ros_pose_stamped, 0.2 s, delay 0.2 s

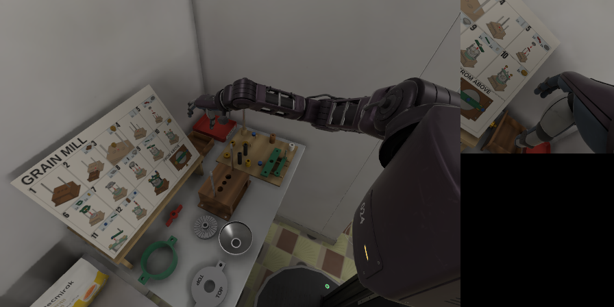R 538 -336 274, 33 -7 -94, 92 -20 34, 70, tips 13 -3 105, 20 78 106, 5 81 105, -9 34 56, -18 32 50. Base. Camera 262 182 742, 22 -63 -74, -96 -29 -4
pose: {position: {x: 0.5380, y: -0.3360, z: 0.2736}, orientation: {x: 0.768, y: 0.617, z: 0.107, w: 0.135}}
gripper: {position: 0.0696}
thumb: {thumb_x: 0.0127, thumb_y: -0.0027, thumb_z: 0.1045}
index: {index_x: 0.0198, index_y: 0.0779, index_z: 0.1056}
middle: {middle_x: 0.0052, middle_y: 0.0812, middle_z: 0.1054}
ring: {ring_x: -0.0086, ring_y: 0.0339, ring_z: 0.0556}
little: {little_x: -0.0181, little_y: 0.0324, little_z: 0.0498}
base: {forward: 0.0000, left: 0.0000, turn_left: 0.000}

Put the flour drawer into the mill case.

pose: {position: {x: 0.5689, y: -0.3679, z: 0.1781}, orientation: {x: 0.797, y: 0.573, z: 0.085, w: 0.170}}
gripper: {position: 0.0356}
thumb: {thumb_x: 0.0127, thumb_y: 0.0159, thumb_z: 0.1047}
index: {index_x: 0.0198, index_y: 0.0602, index_z: 0.1053}
middle: {middle_x: 0.0052, middle_y: 0.0631, middle_z: 0.1054}
ring: {ring_x: -0.0087, ring_y: 0.0339, ring_z: 0.0561}
little: {little_x: -0.0179, little_y: 0.0324, little_z: 0.0497}
base: {forward: -0.0001, left: -0.0001, turn_left: 0.000}
